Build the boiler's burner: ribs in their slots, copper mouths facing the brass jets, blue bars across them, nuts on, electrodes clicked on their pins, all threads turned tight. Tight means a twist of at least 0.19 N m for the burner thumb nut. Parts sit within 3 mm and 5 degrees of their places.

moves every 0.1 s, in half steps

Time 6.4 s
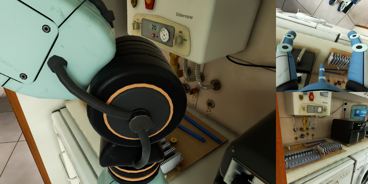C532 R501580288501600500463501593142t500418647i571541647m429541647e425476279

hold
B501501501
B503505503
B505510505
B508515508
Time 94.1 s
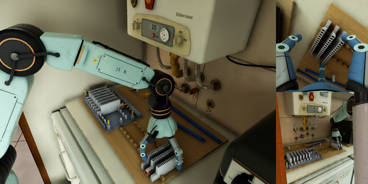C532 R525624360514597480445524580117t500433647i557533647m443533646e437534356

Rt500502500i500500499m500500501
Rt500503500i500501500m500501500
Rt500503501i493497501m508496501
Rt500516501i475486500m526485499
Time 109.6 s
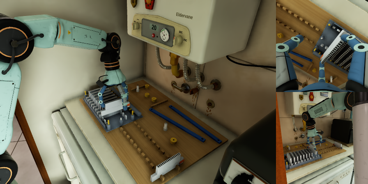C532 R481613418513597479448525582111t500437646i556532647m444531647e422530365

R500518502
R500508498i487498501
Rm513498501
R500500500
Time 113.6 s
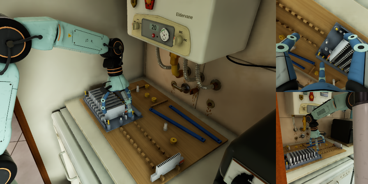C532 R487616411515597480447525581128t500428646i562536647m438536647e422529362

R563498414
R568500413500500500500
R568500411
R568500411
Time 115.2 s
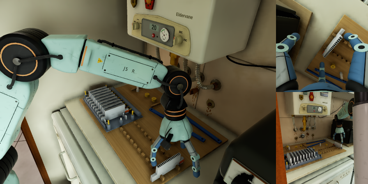C532 R533616349513597480445524580128t500428646i562536647m438536647e441535353

hold
hold
hold
hold
R498508500
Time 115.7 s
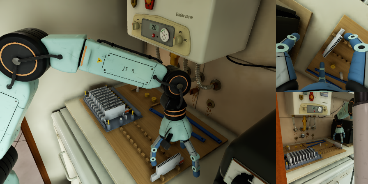C532 R533616349513597480445524580128t500428646i562536647m438536647e441535353

R499516498
R499528498
R499536498
R499530498
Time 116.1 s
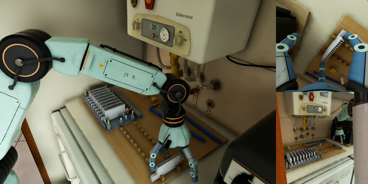C532 R533622349513597480445524580128t500428646i562536647m438536647e442536353

R498518500
R500508500
hold
hold
Rt500507500i496498500m504497499
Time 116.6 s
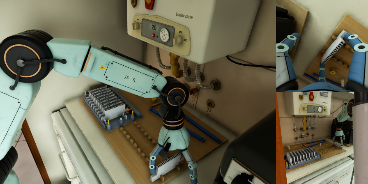C532 R533624349513597480445524580128t500428646i562536647m438536647e442536353

Rm507495499
Ri496498500m503498500
Ri496498500m503498500
Ri496498500
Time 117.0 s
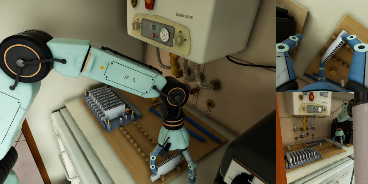C532 R533624349513597480445524580116t500435646i558533647m443532647e442536353

Rt500502500i496498500
Rt500499500i499500500
Rt500509501i486492501m515492501
Rt500523500i469482498m532482497
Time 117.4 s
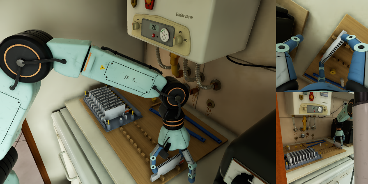C532 R533624349513597480445524580108t500440647i556530647m445529647e442536353

Rt500534497i455475492m545475491
Rt500492499i499503500m500504500
Ri499508500m498507500
Ri498510499m498509499
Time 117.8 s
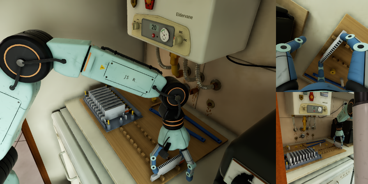C532 R533624348513597480445524580109t500441647i557530647m443529647e442536353

Rm501507500
Rt500498500i497503500m503506500
Rm504504500
R500498500m504502500
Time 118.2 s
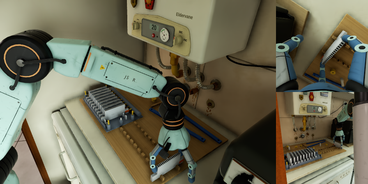C532 R533624349513597480445524580115t500437646i556535646m443535646e442536353

R500490500i496499500m504500500
R500476500i495498500m505499500
R498456501i495497501m505498501
R494442507i495497501m505497501
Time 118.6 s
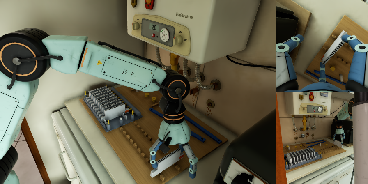C532 R532617349514597480445524580114t500437646i556533646m444535646e441535353

R488442518m506496501
R478452532i494497501m506496501
R463466553
R449480568m507497501
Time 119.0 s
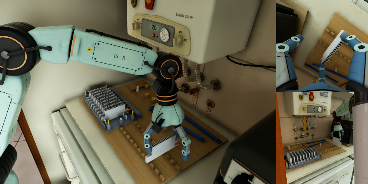C532 R528609355514597480446524580112t500437647i556532646m444532646e435532354

R440490580i493498501
R437498584
R437500586m508498501
R437498586i492498501
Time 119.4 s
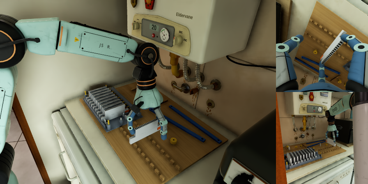C532 R512607376514597480446525580112t500437647i556531647m444532647e426529356

R437498584500502502500
R437498586m508498500
R437500586i491499501m509498500
R437500586
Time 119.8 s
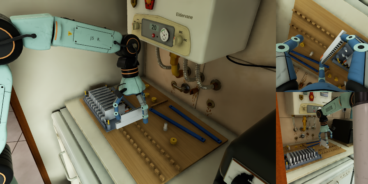C532 R500607392514597479446525581112t500437647i556531647m444531646e422528358

R437500584
R442504579m509498501
R449514568i490498500
R463524553m510498501
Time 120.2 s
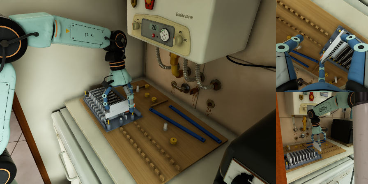C532 R488608409514597479446525581112t500437647i556531647m444531646e421528361

R476534533i489498500
R488536518
R494528507i489499501
R500518500m511498501
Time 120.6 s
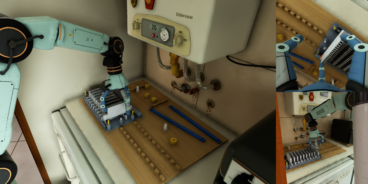C532 R484616414513597479446524581111t500437647i556531646m444531646e422530364

R500508498i489499501
Rm512498501
Ri488498501
hold
Rm512499501
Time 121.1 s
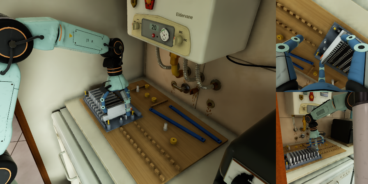C532 R484617414513597480446524581111t500437647i556532646m444531646e422530364

Rm513499501
Ri487498501
hold
Rm513498501
hold
Ri486498501m514497501
R500502502500500498500
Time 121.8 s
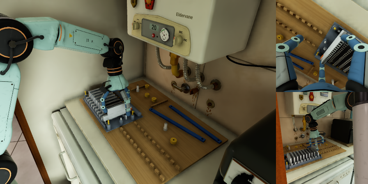C532 R484617414513597480446524581112t500437647i556532646m444532647e422530364

R499508504
R500514502
R500518500m515497500
R500516498i485497500
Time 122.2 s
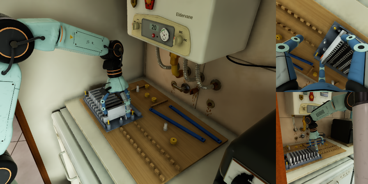C532 R484619414514597480446525581112t500437647i556532646m445532647e423530364

R498514500
R496510499
R496510499i484497501
R499510498
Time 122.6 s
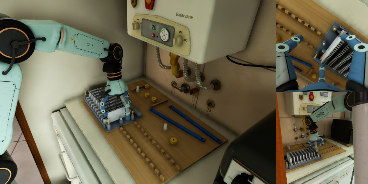C532 R484622414514597480446525581111t500437647i555532646m445532646e423530365

R500510500m516497501
hold
Ri484497501
Ri483497501
hold
Ri499500500m501500500
Rt500496501i503502501m498502501
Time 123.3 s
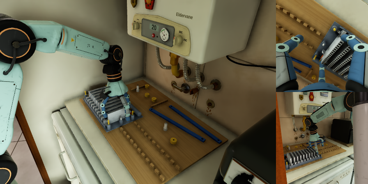C532 R484623414514597480446524581113t500437647i556532647m444532646e423530365

Rt500490501i508505501m492505501
Rt500487501i512508501m488507501
Rt500486499i511507499m488507499
Ri507504499m493504499
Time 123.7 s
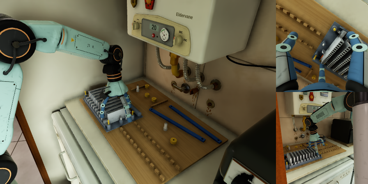C532 R484623414514597480446524581142t500421647i569540647m430540647e423530365

hold
hold
hold
R500494500
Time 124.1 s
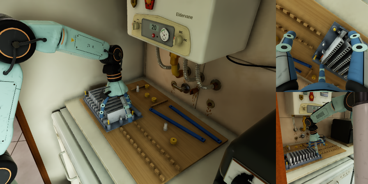C532 R484623414514597480446524581142t500418646i571541647m429541646e423530365

R500488500
R500482500
R500480500
R500482500
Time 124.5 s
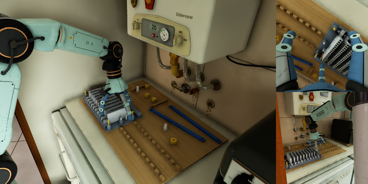C532 R484619414514597480446524581142t500418646i571541647m429541646e422530364

R500486500t500506500i495497500m506497500
R504492499500498500500t500513500i489494500m511494500
R507498496500496502500t500512500m510494500
R515502489501492504500t500509500i491495500m510494500
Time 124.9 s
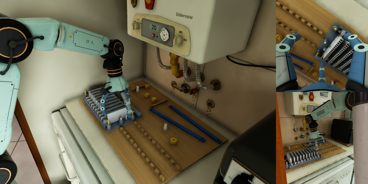C532 R484618413514597480445524580126t500430647i561536647m439535647e422530364

R522504485501488506500t500506500i490494500m510494500
R528506486501490506500t500504500i490494500m510494500
R532508487503494505500t500505500i491495500m510494500
R533508489504500501500t500506500i490494500m510494500
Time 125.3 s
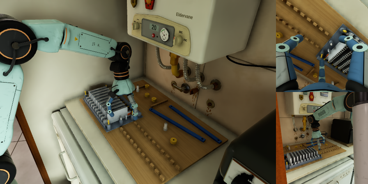C532 R490619411511598482439521576103t500437647i550529647m451528647e425531364

R535508492504504499500t500508500i490494500m510494500
R536510494507508497500t500509500i490494499m510494497
R536510496507512497500t500509500i490494494m510494493
R536510496507512497500t500509500i490494490m510494489
